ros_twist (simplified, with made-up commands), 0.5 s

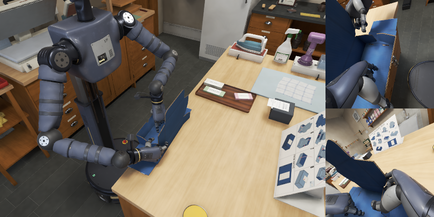R 501 -120 976, -23 90 -36, 97 22 -8, 34, tips 15 13 125, 15 80 125, 6 44 74, -10 40 67, -21 39 59. L 379 28 915, -29 22 -93, -69 62 36, 73, tips 17 13 123, 14 -105 124, 6 -44 74, -10 -40 66, -22 -39 59. Base. Camera 870 -669 1799, -39 62 -68, 85 52 -1

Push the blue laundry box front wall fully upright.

right_twist: {linear: {x: -0.018, y: -0.002, z: -0.002}, angular: {x: 0.01, y: -0.14, z: 0.00}}
right_gripper: {position: 0.034}
right_thumb: {thumb_x: 0.000, thumb_y: 0.000, thumb_z: 0.000}
right_index: {index_x: 0.000, index_y: 0.000, index_z: 0.000}
right_middle: {middle_x: 0.000, middle_y: 0.001, middle_z: 0.000}
right_ring: {ring_x: 0.000, ring_y: 0.000, ring_z: 0.000}
right_little: {little_x: 0.000, little_y: 0.000, little_z: 0.000}
left_twist: {linear: {x: 0.009, y: 0.009, z: -0.001}, angular: {x: 0.12, y: -0.11, z: -0.36}}
left_gripper: {position: 0.071}
left_thumb: {thumb_x: -0.004, thumb_y: -0.003, thumb_z: 0.002}
left_index: {index_x: 0.004, index_y: 0.000, index_z: -0.002}
left_middle: {middle_x: 0.000, middle_y: 0.000, middle_z: 0.000}
left_ring: {ring_x: 0.000, ring_y: 0.000, ring_z: 0.000}
left_little: {little_x: 0.000, little_y: 0.000, little_z: 0.000}
cmd_vel: {linear: {x: 0.000, y: 0.000}, angular: {z: 0.000}}
